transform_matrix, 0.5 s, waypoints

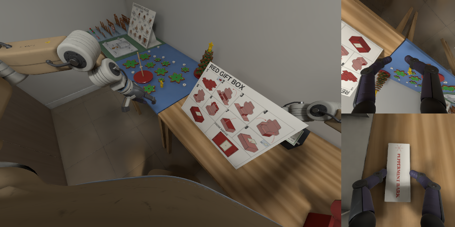R 541 -353 815, 43 43 -79, 71 -71 0, 49, tips 0 -33 145, 0 33 146. L 424 178 956, 35 -30 -89, 12 95 -28, 29, tips 0 23 146, 0 -22 146. Base. Head 10 55. Camera 92 12 1371, 56 10 -82, 17 -99 0
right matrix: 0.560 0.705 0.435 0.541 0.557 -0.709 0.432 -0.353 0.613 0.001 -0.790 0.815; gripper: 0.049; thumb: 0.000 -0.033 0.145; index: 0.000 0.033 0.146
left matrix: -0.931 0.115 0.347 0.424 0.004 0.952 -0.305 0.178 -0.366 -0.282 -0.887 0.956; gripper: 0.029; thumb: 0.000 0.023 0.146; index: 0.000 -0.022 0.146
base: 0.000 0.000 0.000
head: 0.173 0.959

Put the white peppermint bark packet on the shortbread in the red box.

right matrix: 0.549 0.709 0.443 0.533 0.565 -0.705 0.430 -0.362 0.617 0.014 -0.787 0.929; gripper: 0.035; thumb: 0.000 -0.008 0.138; index: 0.000 -0.003 0.134
left matrix: -0.930 0.116 0.348 0.424 0.005 0.952 -0.305 0.178 -0.367 -0.282 -0.887 0.956; index: 0.000 -0.023 0.146
